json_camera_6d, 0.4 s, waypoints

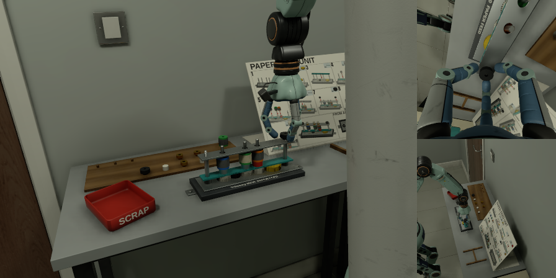R 197 -16 748, 7 94 33, -24 -31 92, 35, tips 0 -25 147, 22 13 147, -22 12 147. Base. Camera 357, -7 -94 -34
{"arm": {"position": [0.197, -0.016, 0.748], "rotation": [-0.969, 0.146, -0.200, -0.237, -0.309, 0.921], "gripper": 0.035, "thumb": [0.000, -0.025, 0.147], "index": [0.022, 0.013, 0.147], "middle": [-0.022, 0.012, 0.147]}, "base": [0.000, 0.000, 0.000]}

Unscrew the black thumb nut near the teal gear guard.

{"arm": {"position": [0.196, -0.016, 0.748], "rotation": [-0.760, -0.170, 0.628, 0.647, -0.303, 0.700], "gripper": 0.035, "thumb": [0.000, -0.026, 0.147], "index": [0.022, 0.013, 0.147], "middle": [-0.022, 0.012, 0.147]}, "base": [0.000, 0.000, 0.000]}
